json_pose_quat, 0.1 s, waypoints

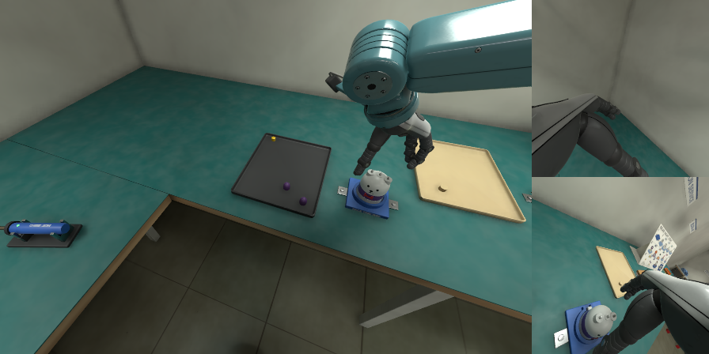R 532 -195 110, -6 -4 -100, 34 -94 2, 96, tips 15 -11 123, 21 105 125, 4 97 126. L 531 153 432, 69 -45 -56, -57 -82 -4, 96, tips 15 12 123, 21 -106 124, 4 -106 125. Base. Camera 216 8 404, 66 7 -75, 10 -99 0
{"right": {"position": [0.532, -0.195, 0.110], "rotation": [0.015, 0.985, 0.171, -0.033], "gripper": 0.096, "thumb": [0.015, -0.011, 0.123], "index": [0.021, 0.105, 0.125], "middle": [0.004, 0.097, 0.126]}, "left": {"position": [0.531, 0.153, 0.432], "rotation": [0.124, 0.842, -0.271, 0.450], "gripper": 0.096, "thumb": [0.015, 0.012, 0.123], "index": [0.021, -0.106, 0.124], "middle": [0.004, -0.106, 0.125]}, "base": [0.000, 0.000, 0.000]}

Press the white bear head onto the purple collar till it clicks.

{"right": {"rotation": [0.017, 0.985, 0.171, -0.032], "thumb": [0.015, -0.012, 0.123], "index": [0.021, 0.106, 0.125], "middle": [0.004, 0.106, 0.125]}}
